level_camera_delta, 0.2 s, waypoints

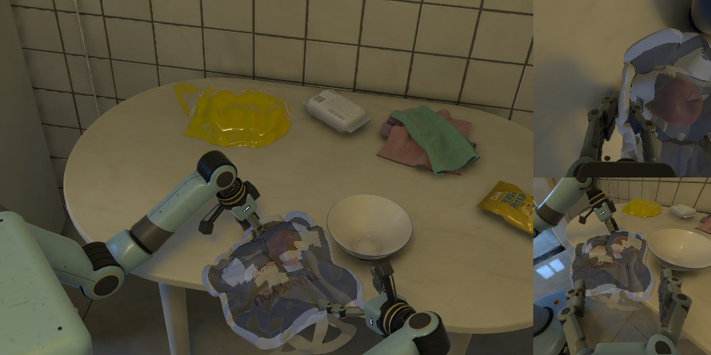R 169 1114 885, -48 42 77, 85 1 53, 104. L -5 1214 1127, 39 92 9, 57 -16 -81, 1. Camera 1234, 1 68 73, 100 -1 0

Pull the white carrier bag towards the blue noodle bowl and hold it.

R500500500 L500500500500500500499
